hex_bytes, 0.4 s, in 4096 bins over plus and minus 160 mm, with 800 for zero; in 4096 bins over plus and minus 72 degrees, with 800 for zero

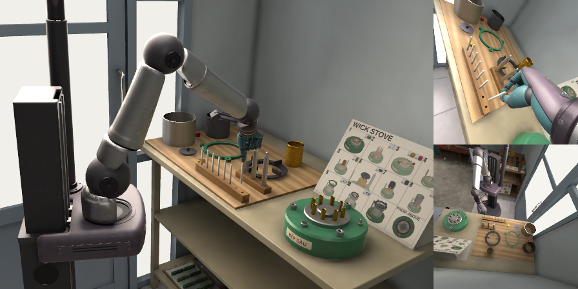R 129 611 1441, 1 100 6, 23 -6 97, 0, tips 15 40 124, 16 56 125, 6 44 68, -10 40 60, -21 40 54. Base. Camera 776, 2 37 93, 100 -6 0

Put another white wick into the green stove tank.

4125FD6AC7FF7F28E6FFD8008008008008008008018027DC8018077F47FB80F7E6800800800
